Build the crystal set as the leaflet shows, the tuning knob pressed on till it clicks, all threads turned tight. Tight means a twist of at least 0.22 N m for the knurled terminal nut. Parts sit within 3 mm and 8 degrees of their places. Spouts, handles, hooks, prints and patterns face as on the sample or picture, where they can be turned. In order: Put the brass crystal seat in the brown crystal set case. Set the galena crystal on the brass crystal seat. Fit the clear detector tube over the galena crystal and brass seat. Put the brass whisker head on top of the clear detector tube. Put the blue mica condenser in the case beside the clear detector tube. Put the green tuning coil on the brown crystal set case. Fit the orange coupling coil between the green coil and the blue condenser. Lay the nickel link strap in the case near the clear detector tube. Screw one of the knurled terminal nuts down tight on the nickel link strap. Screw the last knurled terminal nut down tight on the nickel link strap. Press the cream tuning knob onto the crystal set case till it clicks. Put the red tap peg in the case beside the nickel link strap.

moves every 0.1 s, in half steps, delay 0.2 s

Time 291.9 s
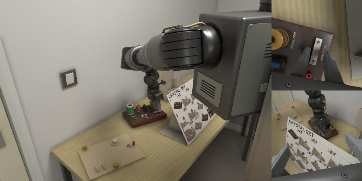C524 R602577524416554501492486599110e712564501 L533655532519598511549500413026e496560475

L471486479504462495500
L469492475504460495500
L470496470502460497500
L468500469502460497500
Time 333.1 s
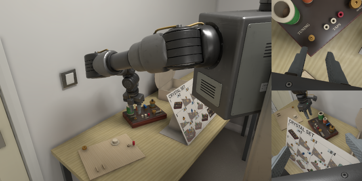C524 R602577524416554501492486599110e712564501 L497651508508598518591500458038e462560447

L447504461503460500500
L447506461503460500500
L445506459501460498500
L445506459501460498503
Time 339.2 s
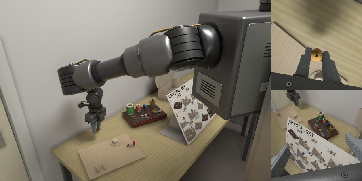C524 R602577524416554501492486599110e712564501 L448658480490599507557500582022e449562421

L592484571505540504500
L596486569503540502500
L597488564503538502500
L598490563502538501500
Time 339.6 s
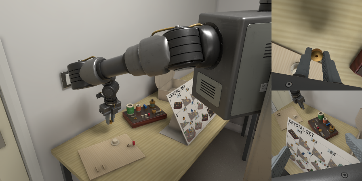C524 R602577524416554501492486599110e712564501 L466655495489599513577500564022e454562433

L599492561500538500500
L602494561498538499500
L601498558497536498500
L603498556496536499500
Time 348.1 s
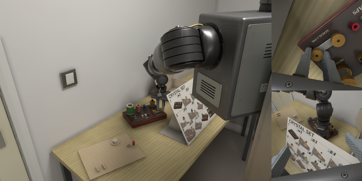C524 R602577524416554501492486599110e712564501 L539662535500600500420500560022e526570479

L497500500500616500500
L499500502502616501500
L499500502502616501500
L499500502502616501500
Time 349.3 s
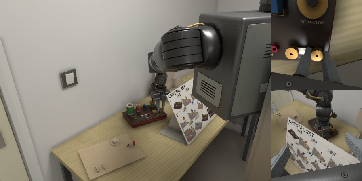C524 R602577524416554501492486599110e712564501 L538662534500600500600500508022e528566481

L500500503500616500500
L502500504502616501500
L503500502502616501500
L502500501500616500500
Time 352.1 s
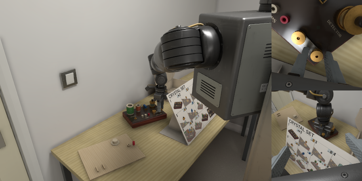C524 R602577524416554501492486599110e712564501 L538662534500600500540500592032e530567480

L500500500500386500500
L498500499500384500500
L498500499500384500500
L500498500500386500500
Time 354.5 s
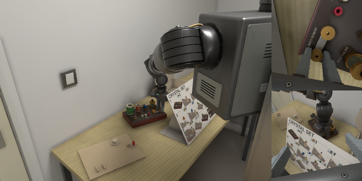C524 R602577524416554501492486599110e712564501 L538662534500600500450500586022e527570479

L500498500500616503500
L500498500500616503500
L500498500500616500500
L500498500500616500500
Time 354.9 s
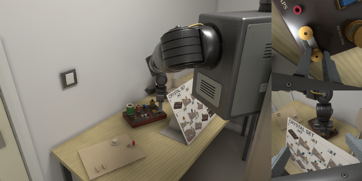C524 R602577524416554501492486599110e712564501 L538662534500600500527500596022e528568480

L500498500500614500500
L500498500500616500500
L500498500502616501500
L500498500502616501500
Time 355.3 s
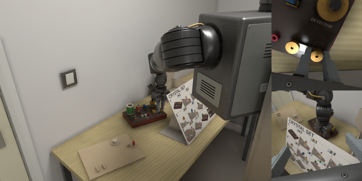C524 R602577524416554501492486599110e712564501 L538662534500600500588500547022e529567481

L500498500500616500500
L500498500499616502500
L500498500502614501500
L500498500502616501500
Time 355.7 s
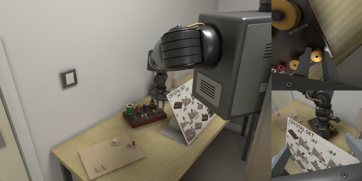C524 R602577524416554501492486599110e712564501 L538662534500600500591500459022e528565481

L501498498500616500500
L501498498499616502500
L501498498499612502500
L501498498500596500500
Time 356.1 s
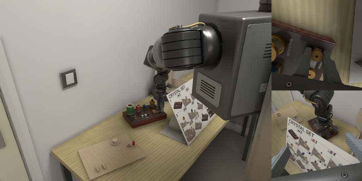C524 R602577524416554501492486599110e712564501 L538662534500600500542500409022e526562482

L501498498500572500510
L501498498500540500500
L501498498500510500500
L500498500500476500500
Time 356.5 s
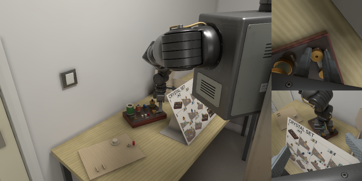C524 R602577524416554501492486599110e712564501 L538662534500600500483500402022e525559483

L500498500500448500500
L500500500500420500500
L499500502500398500500
L499500502500386500500
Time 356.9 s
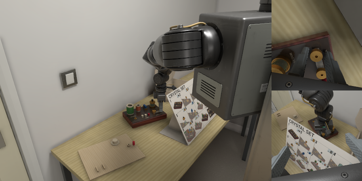C524 R602577524416554501492486599110e712564501 L539662534500600500503500400032e526559483

L500500500500384500500
L498500499500384500500
L498500499500386500500
L498500499500386500500
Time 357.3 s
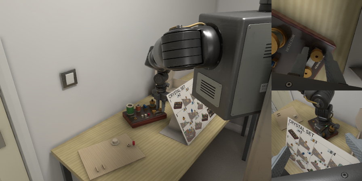C524 R602577524416554501492486599110e712564501 L538662535500600500573500432032e527563482

L500500500500386500500
L500500500500384500500
L500500500500386500500
L500500500500384500500
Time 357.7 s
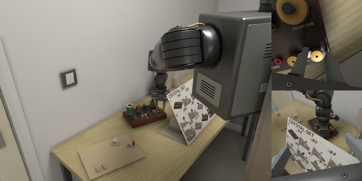C524 R602577524416554501492486599110e712564501 L538662535500600500600500505032e529566481

L498500499500386500500
L498500499500384500500
L498500499500384500500
L501500498500384500500
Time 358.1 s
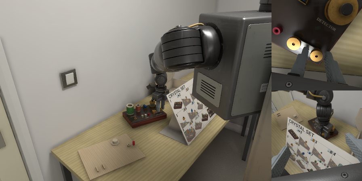C524 R602577524416554501492486599110e712564501 L538662535500600500565500576032e530567481

L500500500500386500500
L500500500500386500500
L500500500500386500500
L498500499500386500500
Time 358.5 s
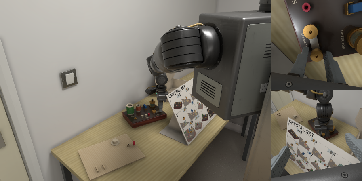C524 R602577524416554501492486599110e712564501 L538662534500600500480500598032e529568480

L500498500501384498500
L500498500501386498500
L500500500500388500500
L500502497500404500500
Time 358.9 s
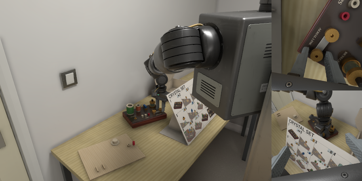C524 R602577524416554501492486599110e712564501 L538662535500600500422500562032e527570479

L501500498500428500488
L498500499500458500500
hold
L500500500
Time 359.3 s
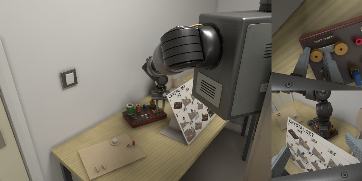C524 R602577524416554501492486599110e712564501 L538662534500600500400500504022e525572478

L500500500500500500500
hold
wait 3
L500500500500524500500
L500500500500552500500
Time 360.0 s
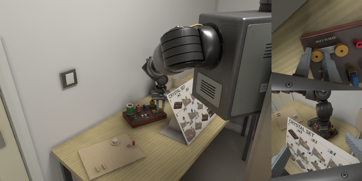C524 R602577524416554501492486599110e712564501 L538662534500600500400500502022e525572478

L500500500500584500500
L500500500500604500500
L500500500500612500500
L500500500500614500500
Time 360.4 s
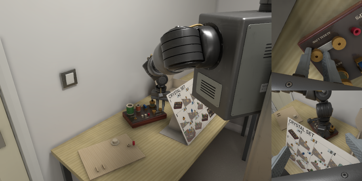C524 R602577524416554501492486599110e712564501 L538662534500600500410500543022e525571478

L500500500500614500500
L500500500502616501500
L503500500502616501500
L503500500500616500500
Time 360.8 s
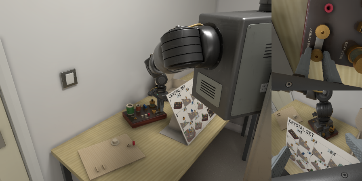C524 R602577524416554501492486599110e712564501 L538662534500600500467500595022e527569479

L503498500499616502500
L503498500500618503500
L501498498500616500500
L501498498500616500500
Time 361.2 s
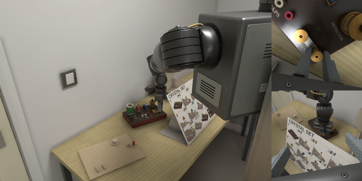C524 R602577524416554501492486599110e712564501 L538662535500600500555500583022e529568480

L501498498500616500500
L501498498500614500500
L501498498500616500500
L501498498500616500500
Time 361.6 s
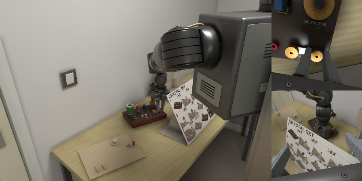C524 R602577524416554501492486599110e712564501 L538662535500600500596500528022e528567481

L501498498499614502500
L501498498499616502500
L501498498500616500500
L501498498500616500500
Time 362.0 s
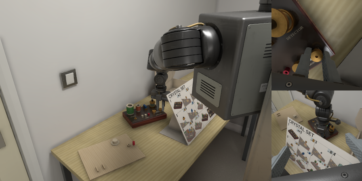C524 R602577524416554501492486599110e712564501 L538662535500600500587500450022e528565481

L500498497500616500500
L500498497502612501500
L500498497500594500500
L500498500500570500510
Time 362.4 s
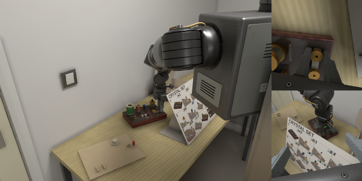C524 R602577524416554501492486599110e712564501 L538662534500600500523500403022e527562482

L500498500500540500500
L500498500500512500500
L500498500500478500500
L500500500500448500500
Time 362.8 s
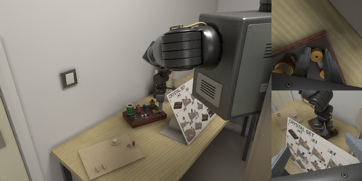C524 R602577524416554501492486599110e712564501 L538662534500600500481500402032e526559483

L500500500500418500500
L500500500500398500500
L499500502500388500500
L498500499500386500500
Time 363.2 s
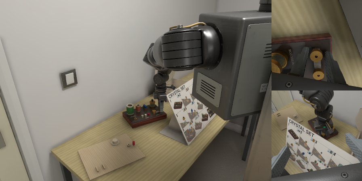C524 R602577524416554501492486599110e712564501 L538662534500600500522500402032e526560483

L500498500500384500500
L500500500500386500500
L500500500500384500500
L498500499500384500500
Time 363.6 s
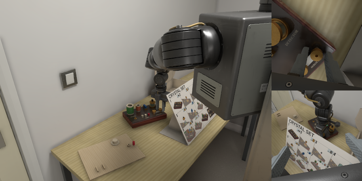C524 R602577524416554501492486599110e712564501 L538662535500600500590500456032e528565481

L498500499500384500500
L500500500500386500500
L500500500500386500500
L500500500500386500500
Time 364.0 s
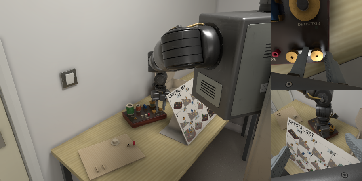C524 R602577524416554501492486599110e712564501 L538662534500600500594500535032e529567481

L498500499500386500500
L500500500500384500500
L498500499500384500500
L501500498500384500500
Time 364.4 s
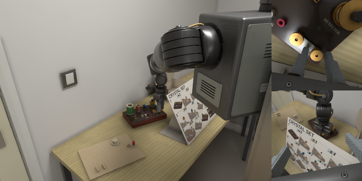C524 R602577524416554501492486599110e712564501 L538662534500600500540500592032e529568480

L498500499500386500500
L500500500500386500500
L500500500500386500500
L500498500501384498500
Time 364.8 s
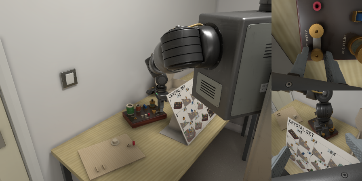C524 R602577524416554501492486599110e712564501 L538662534500600500462500592032e527569479

L500498500501384498500
L498500499500388500500
L501500498500404500500
L501500498500426500488
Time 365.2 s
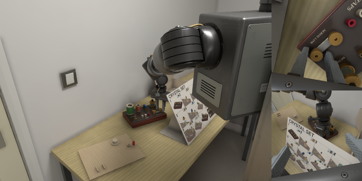C524 R602577524416554501492486599110e712564501 L538662534500600500411500545032e525571478

L500500500500458500500
hold
hold
hold
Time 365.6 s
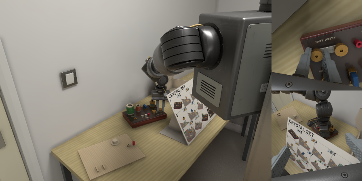C524 R602577524416554501492486599110e712564501 L538662534500600500400500502022e524573477

L500500500500500500500
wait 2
L500500500500524500500
L500500500500550500500
L500500500500578500500
L500500500500596500500
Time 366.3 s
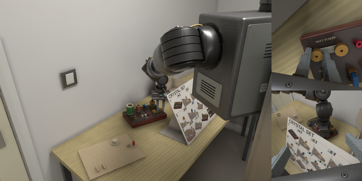C524 R602577524416554501492486599110e712564501 L538662534500600500400500508022e524573478

L500500500500606500500
L500500500500608500500
L500500500500608500500
L500500500500610500500
